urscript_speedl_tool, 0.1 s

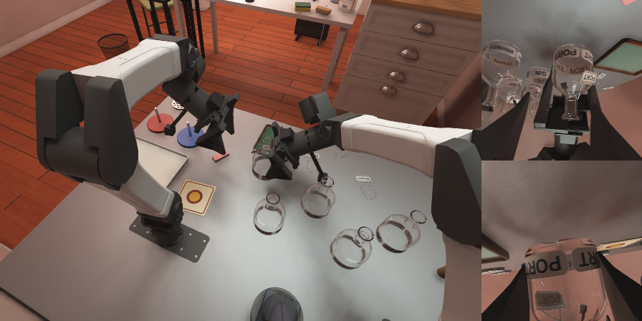R 86 565 421, -78 61 12, -16 -1 -99, 73. L -35 469 427, 71 69 -17, 29 -7 95, 65. Camera 605, 0 79 61, 100 0 0

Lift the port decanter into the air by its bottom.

speedl(in_tool([-0.026, -0.010, -0.061, -0.15, 0.02, -0.15]), a=5) # right
rq_move(30) # right
speedl(in_tool([0.000, 0.000, 0.000, 0.00, 0.00, 0.00]), a=5) # left
rq_move(33) # left
